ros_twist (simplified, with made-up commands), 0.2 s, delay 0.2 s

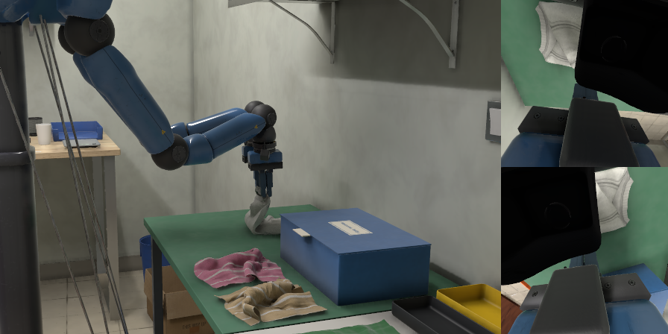R 583 -36 930, 6 4 -100, 99 -16 5, 7. L 600 71 930, 4 -6 -100, -99 16 -5, 3. Base. Camera -39 -1748 1334, 31 93 -18, 95 -32 0

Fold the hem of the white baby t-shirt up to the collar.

right_twist: {linear: {x: 0.101, y: -0.019, z: -0.045}, angular: {x: 0.03, y: -0.12, z: 0.00}}
right_gripper: {position: 0.008}
left_twist: {linear: {x: 0.102, y: -0.020, z: -0.042}, angular: {x: -0.05, y: -0.10, z: 0.00}}
left_gripper: {position: 0.001}
cmd_vel: {linear: {x: 0.000, y: 0.000}, angular: {z: 0.00}}
